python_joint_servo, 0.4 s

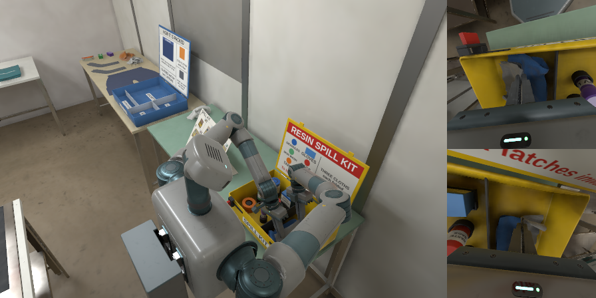R joints 83 -7 -112 63 -88 89 73, 601 40 940, -9 -36 -93, 0 -93 36, 4. L joints 90 29 -124 123 -123 43 -72, 466 39 940, 8 -36 -93, 0 93 -36, 5. Torso joints 856. Base. Camera -166 -483 2094, 42 66 -63, 83 -56 -4
right.servo_j([1.452, -0.128, -1.962, 1.101, -1.538, 1.557, 1.266])
right.gripper.move(0.004)
left.servo_j([1.563, 0.508, -2.165, 2.152, -2.154, 0.746, -1.252])
left.gripper.move(0.005)
torso.move(0.856)
base.move(0.000, 0.000, 0.000)

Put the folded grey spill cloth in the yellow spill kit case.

right.servo_j([1.420, -0.155, -1.957, 1.055, -1.553, 1.515, 1.255])
right.gripper.move(0.006)
left.servo_j([1.555, 0.515, -2.195, 2.141, -2.157, 0.766, -1.272])
left.gripper.move(0.006)
